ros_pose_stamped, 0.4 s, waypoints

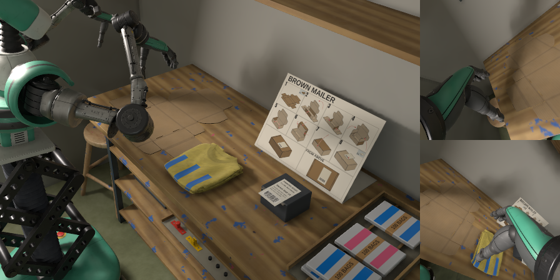R 440 -213 336, 0 0 -100, 100 0 0, 96, tips 15 -12 123, 21 106 124, 4 106 125, -13 107 122, -28 104 102. L 478 179 291, 0 0 -100, -100 0 0, 96, tips 15 12 123, 21 -106 124, 4 -106 125, -12 -107 122, -28 -104 102. Base. Camera -305 -1476 1060, 50 65 -58, 79 -61 0
right_pose: {position: {x: 0.4398, y: -0.2130, z: 0.3355}, orientation: {x: -0.707, y: -0.707, z: -0.001, w: 0.002}}
right_gripper: {position: 0.0960}
right_thumb: {thumb_x: 0.0149, thumb_y: -0.0120, thumb_z: 0.1231}
right_index: {index_x: 0.0211, index_y: 0.1056, index_z: 0.1242}
right_middle: {middle_x: 0.0039, middle_y: 0.1063, middle_z: 0.1253}
right_ring: {ring_x: -0.0125, ring_y: 0.1067, ring_z: 0.1216}
right_little: {little_x: -0.0281, little_y: 0.1044, little_z: 0.1022}
left_pose: {position: {x: 0.4785, y: 0.1786, z: 0.2909}, orientation: {x: 0.707, y: -0.707, z: 0.000, w: 0.000}}
left_gripper: {position: 0.0960}
left_thumb: {thumb_x: 0.0151, thumb_y: 0.0120, thumb_z: 0.1231}
left_index: {index_x: 0.0211, index_y: -0.1057, index_z: 0.1242}
left_middle: {middle_x: 0.0040, middle_y: -0.1062, middle_z: 0.1253}
left_ring: {ring_x: -0.0125, ring_y: -0.1069, ring_z: 0.1215}
left_little: {little_x: -0.0281, little_y: -0.1044, little_z: 0.1022}
base: {forward: 0.0000, left: 0.0000, turn_left: 0.000}

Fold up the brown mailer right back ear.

right_pose: {position: {x: 0.4403, y: -0.2130, z: 0.3356}, orientation: {x: -0.707, y: -0.707, z: -0.001, w: 0.002}}
left_pose: {position: {x: 0.4788, y: 0.1785, z: 0.2907}, orientation: {x: 0.707, y: -0.707, z: 0.000, w: 0.000}}
left_gripper: {position: 0.0725}
left_index: {index_x: 0.0148, index_y: -0.1057, index_z: 0.1241}
left_middle: {middle_x: 0.0060, middle_y: -0.0438, middle_z: 0.0817}
left_ring: {ring_x: -0.0105, ring_y: -0.0388, ring_z: 0.0792}
left_little: {little_x: -0.0209, little_y: -0.0416, little_z: 0.0892}
